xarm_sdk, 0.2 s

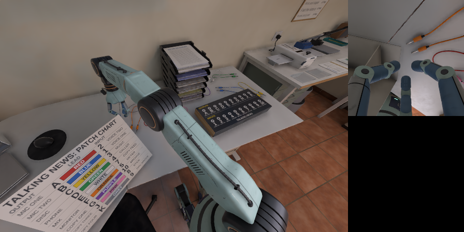R 533 313 895, -23 5 -97, 22 -97 -10, 23, tips 0 -20 146, 17 9 147, -17 9 146. Base. Camera 54 184 1394, 58 -21 -79, -34 -94 0
arm.set_servo_cartesian([533.0, 313.4, 895.3, -174.1, 12.0, 14.1])
arm.set_gripper_position(135)
arm.move_thumb(0.0, -19.8, 146.5)
arm.move_index(16.7, 9.4, 146.5)
arm.move_middle(-16.5, 9.4, 146.2)
base.move(0.0, 0.0, 0.0)

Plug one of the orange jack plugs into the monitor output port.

arm.set_servo_cartesian([538.4, 302.0, 862.3, -177.3, 13.5, -2.6])
arm.set_gripper_position(137)
arm.move_thumb(0.0, -20.0, 146.5)
arm.move_index(17.0, 9.5, 146.6)
arm.move_middle(-16.8, 9.5, 146.4)
base.move(0.1, -0.1, 0.0)
